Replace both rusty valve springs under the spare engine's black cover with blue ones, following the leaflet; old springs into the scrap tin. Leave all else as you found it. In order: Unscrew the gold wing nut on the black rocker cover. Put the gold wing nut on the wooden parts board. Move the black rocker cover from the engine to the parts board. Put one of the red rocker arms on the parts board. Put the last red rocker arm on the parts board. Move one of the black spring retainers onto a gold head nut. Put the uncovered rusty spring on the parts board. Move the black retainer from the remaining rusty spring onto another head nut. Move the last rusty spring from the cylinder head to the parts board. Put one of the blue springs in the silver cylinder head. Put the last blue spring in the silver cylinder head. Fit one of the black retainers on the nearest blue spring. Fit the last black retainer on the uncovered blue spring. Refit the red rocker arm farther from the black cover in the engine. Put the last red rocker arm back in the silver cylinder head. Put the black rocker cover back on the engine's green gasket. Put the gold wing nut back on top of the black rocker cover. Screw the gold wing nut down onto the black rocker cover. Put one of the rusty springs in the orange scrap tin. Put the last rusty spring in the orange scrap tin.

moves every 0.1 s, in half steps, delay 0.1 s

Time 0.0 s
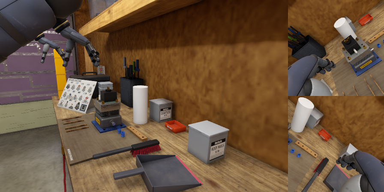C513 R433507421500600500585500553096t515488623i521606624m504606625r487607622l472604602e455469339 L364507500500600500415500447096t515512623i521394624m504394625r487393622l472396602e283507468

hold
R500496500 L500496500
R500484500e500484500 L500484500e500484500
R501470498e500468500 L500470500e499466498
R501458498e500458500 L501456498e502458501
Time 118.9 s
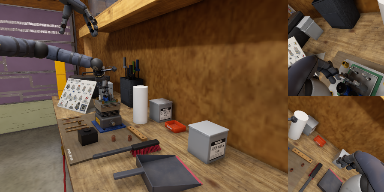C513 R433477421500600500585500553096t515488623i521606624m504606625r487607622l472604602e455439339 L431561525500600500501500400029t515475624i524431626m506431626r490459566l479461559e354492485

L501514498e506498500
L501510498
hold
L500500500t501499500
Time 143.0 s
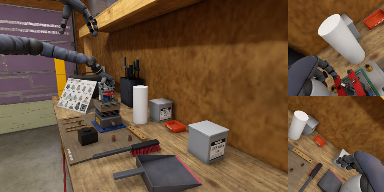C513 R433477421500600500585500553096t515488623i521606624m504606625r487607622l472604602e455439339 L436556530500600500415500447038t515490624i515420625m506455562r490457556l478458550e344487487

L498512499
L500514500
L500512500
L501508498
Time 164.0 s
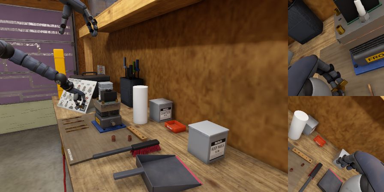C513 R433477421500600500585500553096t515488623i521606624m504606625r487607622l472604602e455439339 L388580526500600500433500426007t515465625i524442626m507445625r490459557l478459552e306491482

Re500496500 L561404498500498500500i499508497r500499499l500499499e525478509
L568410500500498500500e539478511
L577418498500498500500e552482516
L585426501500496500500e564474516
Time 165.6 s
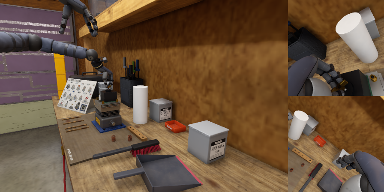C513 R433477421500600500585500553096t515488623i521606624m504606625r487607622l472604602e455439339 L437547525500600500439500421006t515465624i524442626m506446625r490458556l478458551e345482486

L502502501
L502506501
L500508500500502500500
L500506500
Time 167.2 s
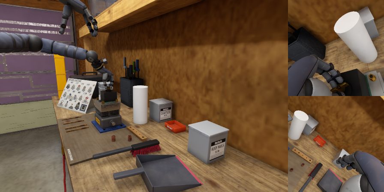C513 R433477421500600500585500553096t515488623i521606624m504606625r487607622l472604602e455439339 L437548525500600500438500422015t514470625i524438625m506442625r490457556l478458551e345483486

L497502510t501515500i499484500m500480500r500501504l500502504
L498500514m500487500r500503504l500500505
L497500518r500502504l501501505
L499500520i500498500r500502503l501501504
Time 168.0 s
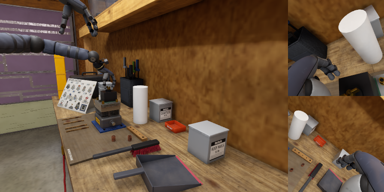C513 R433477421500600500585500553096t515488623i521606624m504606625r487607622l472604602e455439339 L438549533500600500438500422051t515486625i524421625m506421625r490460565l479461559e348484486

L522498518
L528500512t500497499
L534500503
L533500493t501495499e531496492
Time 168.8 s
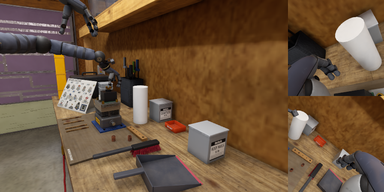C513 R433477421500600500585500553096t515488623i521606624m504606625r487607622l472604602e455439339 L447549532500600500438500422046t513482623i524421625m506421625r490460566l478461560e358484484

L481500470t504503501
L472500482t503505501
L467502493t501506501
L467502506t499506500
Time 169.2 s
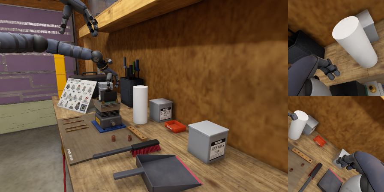C513 R433477421500600500585500553096t515488623i521606624m504606625r487607622l472604602e455439339 L443549527500600500438500422046t518482624i524421625m506421625r490460566l478461560e353483485

L470500517t498506500
L480500526t497505500
L491500533t496503500
L506500533t495501500e519500497
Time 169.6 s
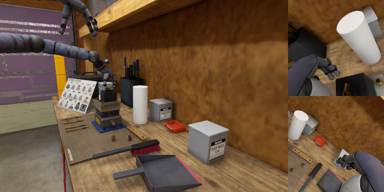C513 R433477421500600500585500553096t515488623i521606624m504606625r487607622l472604602e455439339 L438549531500600500438500422053t519489625i524421625m506421625r490460566l478461560e348484486

L515500527t494498500e530500496
L524500519t495496500e535500493
L531500509t497494499e533508493
L534498497t499493499e531502492
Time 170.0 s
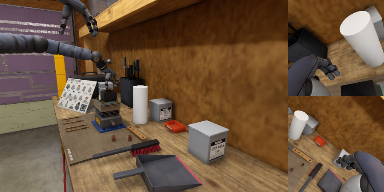C513 R433477421500600500585500553096t515488623i521606624m504606625r487607622l472604602e455439339 L441549536500600500438500422056t512492625i524421625m506421625r490460566l478461560e353484485

L531500486t502492500e524500494
Re503504503 L523498475t504493500e511498497
L513500468t505495500e498494499
L499502465t506498500
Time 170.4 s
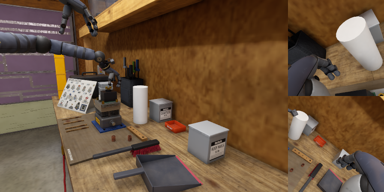C513 R433477421500600500585500553096t515488623i521606624m504606625r487607622l472604602e455438339 L446549533500600500438500422047t510483624i524421625m506421625r490460566l478461560e358484484

L489500466t506501501
L476502475t505504501
L469500485t503506501
L466500501t501507501
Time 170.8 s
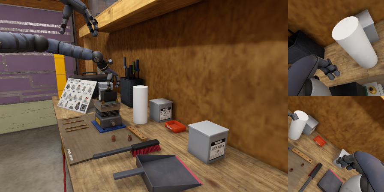C513 R434477421500600500585500553096t515488623i521606624m504606625r487607622l472604602e455439339 L444549527500600500438500422044t517480624i524421625m506421625r490460566l478461560e354483485

L470500510t499507500
L481500509t497506500
hold
Lt495502500
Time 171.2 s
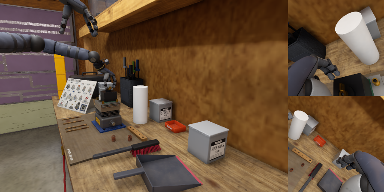C513 R433477421500600500585500553096t515488623i521606624m504606625r487607622l472604602e455439339 L439549528500600500438500422051t519487625i524421625m506421625r490460566l478461560e348483486

L500500500
Lt495500500
hold
Lt496499500
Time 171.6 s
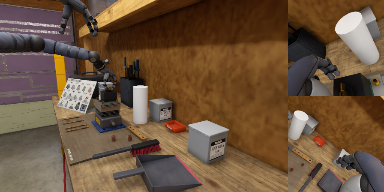C513 R433477421500600500585500553096t515488623i521606624m504606625r487607622l472604602e455439339 L439549528500600500438500422052t516488625i524421625m506421625r490460566l478461560e348483486

Lt496499499
L496500505
L493500519t497499499
L494500529
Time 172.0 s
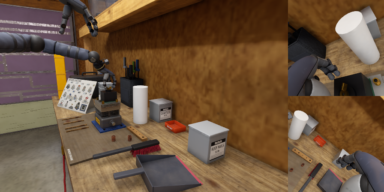C513 R433477421500600500585500553096t515488623i521606624m504606625r487607622l472604602e455439339 L439549529500600500438500422052t515487624i524421625m506421625r490460566l478461560e348483486

L504500532t497498500
L515500527t498497500
L524500519t499496500
L531500509t500495500
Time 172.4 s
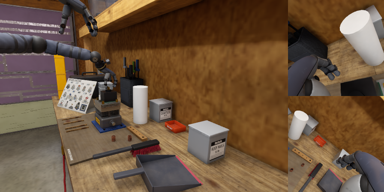C513 R433477421500600500585500553096t515488623i521606624m504606625r487607622l472604602e455439339 L440549535500600500438500422053t512489624i524421625m506421625r490460566l478461560e351484486

L534500497t501495500
L531500486t503495500e529496493
L521498475t504495501e516488496
L511498468t505496501
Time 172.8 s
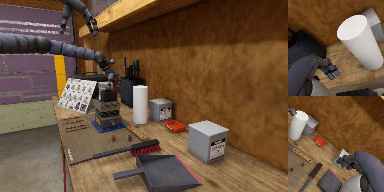C513 R433477421500600500585500553096t515488623i521606624m504606625r487607622l472604602e455439339 L446549535500600500438500422049t511485624i524421625m506421625r490460566l478461560e358485484

L501500465t506499501
L490500468
L478502475t505504500
L469502485t503505500
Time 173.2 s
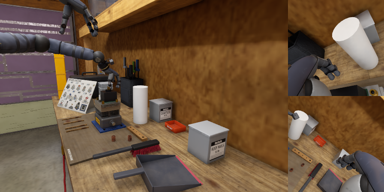C513 R433477421500600500585500553096t515488623i521606624m504606625r487607622l472604602e455440339 L445549528500600500438500422044t517480625i524421625m506421625r490460566l478461560e354483485

L465500499t501507500
L470498510t498507500
L475500522t497506500
L486500529t496504500
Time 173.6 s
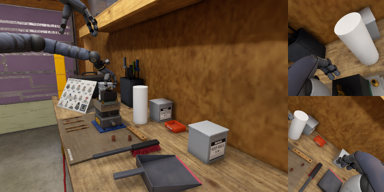C513 R433477421500600500585500553096t515488623i521606624m504606625r487607622l472604602e455440339 L440549528500600500438500422050t520485625i524421625m506421625r490460566l478461560e349482486

L497500532t495503500
L510500530t494500500
L520500524t494497499
L527500516t496495499
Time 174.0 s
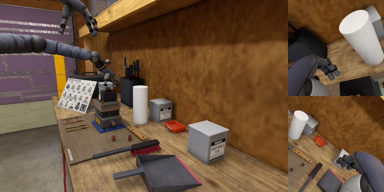C513 R433477420500600500585500553096t515488623i521606624m504606625r487607622l472604602e455440339 L439549535500600500438500421056t515492625i524421625m506421625r490460566l478461560e351484486

L532500505t498493500
L532500490t500493500
L527500478t502493500
L518500472t504494500e509490498
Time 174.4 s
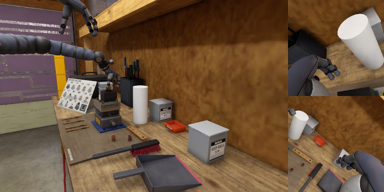C513 R433477421500600500585500553096t515488623i521606624m504606625r487607622l472604602e455440339 L445550535500600500438500422052t509488624i524421625m506421625r490460566l478461560e357485484

L507500467t506496500
L497500466t507499501
L484502469t507502501
L473502478t506505501
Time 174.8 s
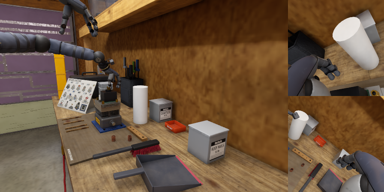C513 R433477421500600500585500553096t515488623i521606624m504606625r487607622l472604602e455439339 L446549529500600500438500422043t514479624i524421625m506421625r490460566l478461560e356483484

L467500491t503506501
L467500506t501507501
L470502519t498507500
L480502526t497506500
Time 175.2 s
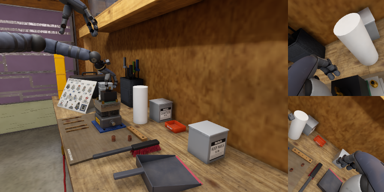C513 R433477421500600500585500553096t515488623i521606624m504606625r487607622l472604602e455439339 L440549528500600500438500422048t520484625i524421625m506421625r490460566l478461560e350482486

L491500531t495504500
L500500529t494502500
L506500522t494499500
L510500517t495496499
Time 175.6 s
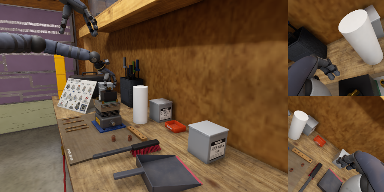C513 R433477421500600500585500553096t515488623i521606624m504606625r487607622l472604602e455439339 L439550534500600500438500422056t516492625i524421625m506421625r490460566l478461560e350484486

L511500511t496495499
L514500508t497493499
L517498507t499493500
L518498503t501492500
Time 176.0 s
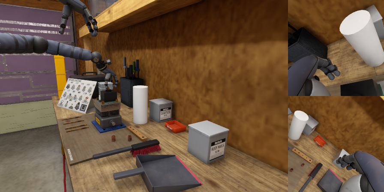C513 R433477421500600500585500553096t515488623i521606624m504606625r487607622l472604602e455439339 L441550536500600500438500422055t512491624i524421625m506421625r490460566l478461560e353485485

L519498499t502491500e518494495
L517498498t503491500
Lt505490500
Lt506489500
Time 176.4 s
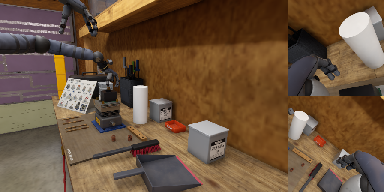C513 R433477421500600500585500553096t515488623i521606624m504606625r487607622l472604602e455439339 L443550536499600500438500422054t510490624i524421625m506421625r490460566l478461560e356484484

Lt507488500
Lt508488500
hold
Lt508488499
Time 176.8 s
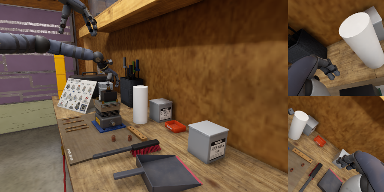C513 R433477421500600500585500553096t515488623i521606624m504606625r487607622l472604602e455439339 L443550536500600500438500422052t512488624i524421625m506421625r490460566l478461560e356484484

Lt508488499
L511500497t509488499
L514500495
L517500492
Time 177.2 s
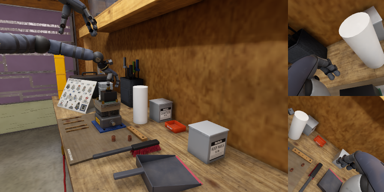C513 R433477421500600500585500553096t515488623i521606624m504606625r487607622l472604602e455439339 L443550536499600500438500422050t513486624i524421625m506421625r490460566l478461560e357484484

L519498491t509490499
L519498491
Lt510490499
Lt511490499
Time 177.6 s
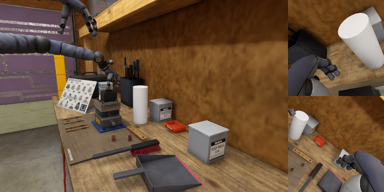C513 R432477421500600500585500553096t515488623i521606624m504606625r487607622l472604602e455439339 L444550536499600500438500422050t512485624i524421625m506421625r490460566l478461560e358484484

hold
Lt512491499
L510498494t505489500i500508500m500507500
L502498499t503497500i500501500m500501500
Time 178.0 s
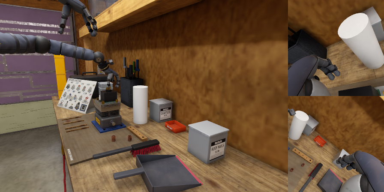C513 R432477421500600500585500553096t515488623i521606624m504606625r487607622l472604602e455439339 L444550536499600500437500422049t513485624i524421625m506421625r490460566l478461560e358484484

L498496501t503493500i500502500m500502500r500499499l500500499
L500488500t503488498i500504499m500504499r500500497l501500497
L501480498t503486498i499506499m500506499r500500497
L501472498500498500500i499506499m500506499r500500497l501499497
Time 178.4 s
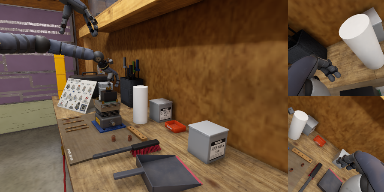C513 R433477421500600500585500553096t515488623i521606624m504606625r487607622l472604602e455439339 L444548536500600500437500422034t514475623i524427625m506427625r490460564l479461558e356484485

L498472493500494500500t501494499i500504499m500504499r500500497l501499497
L500476477500488500500t500505502i501500501m500501501r500500503l500500503
L506488454500484500500t500506502i501498501m500499501
R500500500 L511500428500482500500t500500501i500501500m500501500r500499502l500500503e502478499
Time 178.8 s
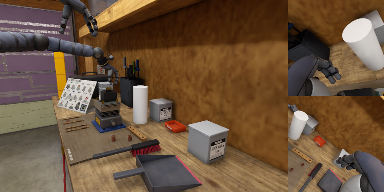C513 R433477421500600500585500553096t515488623i521606624m504606625r487607622l472604602e455439339 L444543533500600500443500418026t515471623i524430625m506431625r490460564l479461557e355481485

L517510409499482502500t500501500i500499500m501500500r500500501l500500501
R501500498 L519516400499482502500t500496499i500502500m500502500
L519524395500482500500t500502501i500501501
L517526395500482500500t500499500i499500500m500501500e529498491
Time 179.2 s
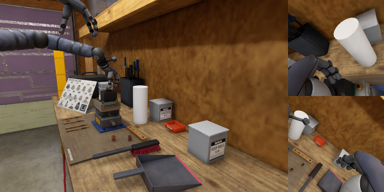C513 R433477421500600500585500553096t515488623i521606624m504606625r487607622l472604602e455439339 L447545513500600500454500411025t515471624i524431625m506431625r490460566l479461559e356478484

L516528397498484499500t500503500i500501500e539496488
L516528397498484501500t500502500e548500484
L518528397499482502500e555506480
L518530397500482500500e558508477
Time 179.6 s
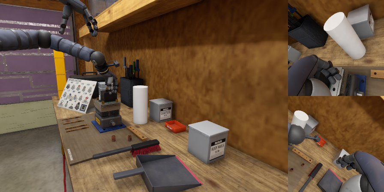C513 R433477421500600500585500553096t515488623i521606624m504606625r487607622l472604602e455439339 L450551491500600500466500406027t515474624i524432625m506432625r490460566l479461559e364478481

L517530401500482500500e561514473
L514528411499482502500e560516471
L511522428498482499500e551514473
L505516454498484499500e535506479
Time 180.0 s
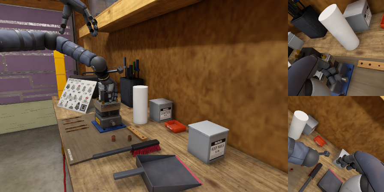C513 R433477421500600500585500553096t515488623i521606624m504606625r487607622l472604602e455439339 L454558471500600500479500402027t515474624i524432625m506432625r490460566l479461559e377480476

L503506476500490500500e523502486
L500502492e510504494
L501500498499498502500
hold
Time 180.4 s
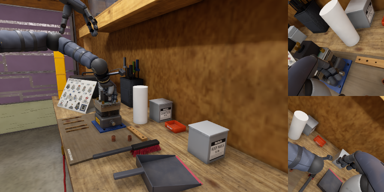C513 R433477421500600500585500553096t515488623i521606624m504606625r487607622l472604602e455439339 L454559466500600500485500401027t515474624i524432625m506432625r490460566l479461559e382481473

hold
R501502498 L500502500
R501510498e500510500 L500510500e498510501
R500522500e500522500 L500522500e498524501
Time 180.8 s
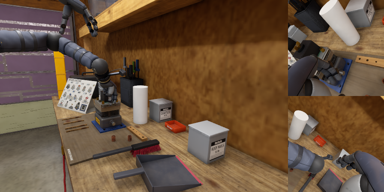C513 R433477421500600500585500553096t515488623i521606624m504606625r487607622l472604602e455439339 L454560466499600500486500401027t515474624i524432625m506432625r490460566l479461559e382482472

R500534500e500534500 L500534500e498534501
R500544500e500540500 L499544502e498542501
R500550500e502546501 L500550500e500546500
R500548500e502546501 L500550500e500546500
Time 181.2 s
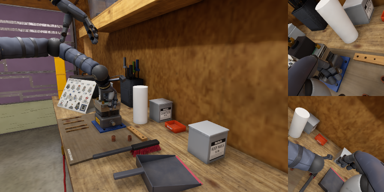C513 R433486421500600500585500553096t515488623i521606624m504606625r487607622l472604602e455446339 L454568466499600500486500401027t515474624i524432625m506432625r490460566l479461559e382489472

R500544500e500542500 L501544498e500542500
R500540500e500540500 L498540499e498540501
R500536500e500540500 L498536499e498538501
R500538500e500540500 L500538500e498540501
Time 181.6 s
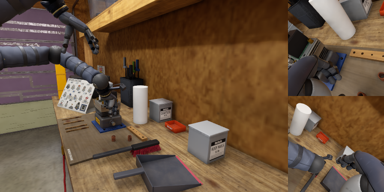C513 R433495421500600500585500553096t515488623i521606624m504606625r487607622l472604602e455455339 L454578466499600500486500401027t515474624i524432625m506432625r490460566l479461559e383498472

R500542500e500540500 L500542500e500540500
R500540500e500540500 L500540500e500540500
R500538500e500540500 L501538498e498538501
R499538498e500540500 L500538500e498538501
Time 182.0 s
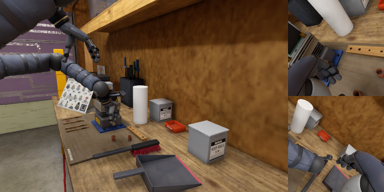C513 R433504421500600500585500553096t515488623i521606624m504606625r487607622l472604602e455464339 L454586466499600500486500401027t515474624i524432625m506432625r490460566l479461559e382507472

R499540498e500540500 L500540500e500540500
R500540500e500540500 L500540500e500540500
R502538501e500540500 L500540500e499540502
R500538500e498538499 L500538500e498538501
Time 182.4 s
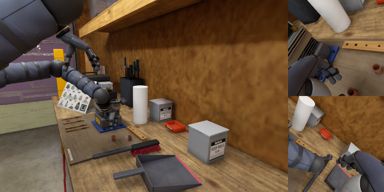C513 R433513421500600500585500553096t515488623i521606624m504606625r487607622l472604602e455473339 L454595466499600500486500401027t515474624i524432625m506432625r490460566l479461559e383516472

R500534500e498538499 L500532500e498536501
R498524499e496534499 L500524500e498528501
R498510499 Le498518501
hold
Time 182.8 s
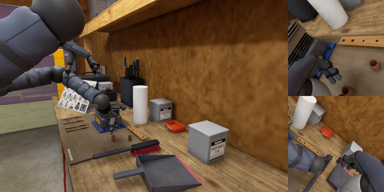C513 R433519421500600500585500553096t515488623i521606624m504606625r487607622l472604602e455481339 L454601466499600500486500401027t515474624i524432625m506432625r490460566l479461559e382523473

hold
L499502498
hold
hold
L501514498501500498500
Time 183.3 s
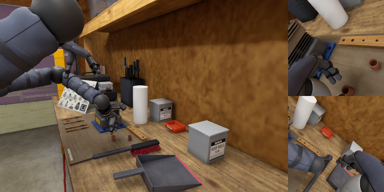C513 R433519421500600500585500553096t515488623i521606624m504606625r487607622l472604602e455481339 L454601466499600500486500401027t515474624i524432625m506432625r490460566l479461559e382524473

L501530498
L501538498
L502536501
L500526500e505510497
